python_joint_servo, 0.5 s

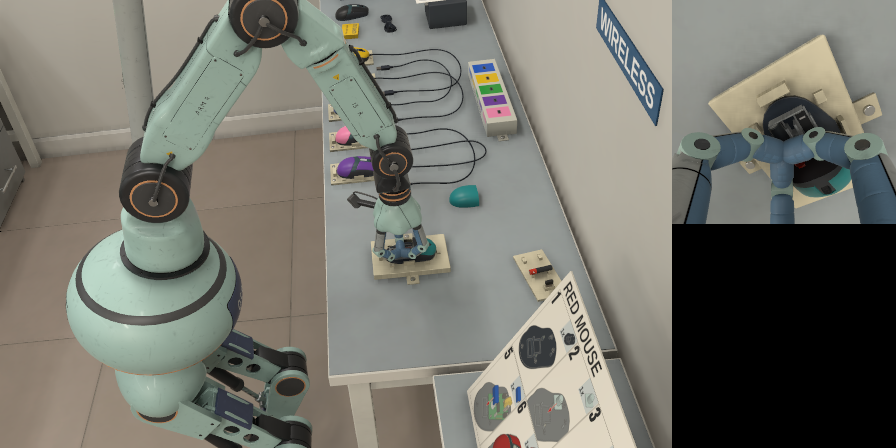R joints 0 24 123 0 22 -28, 379 2 27, 2 0 -100, 88 47 2, 0, tips 0 -7 131, 5 3 131, -6 1 131. Torso joints 228. Camera 289 -1112 1083, -2 76 -65, 99 -7 -11
arm.servo_j([-0.005, 0.422, 2.145, 0.003, 0.386, -0.486])
arm.gripper.move(0.000)
arm.move_thumb(0.000, -0.007, 0.131)
arm.move_index(0.005, 0.003, 0.131)
arm.move_middle(-0.006, 0.001, 0.131)
torso.move(0.228)

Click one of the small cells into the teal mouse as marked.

arm.servo_j([-0.008, 0.382, 2.048, -0.067, 0.535, -0.454])
arm.gripper.move(0.022)
arm.move_thumb(0.000, -0.022, 0.133)
arm.move_index(0.018, 0.011, 0.133)
arm.move_middle(-0.018, 0.011, 0.132)
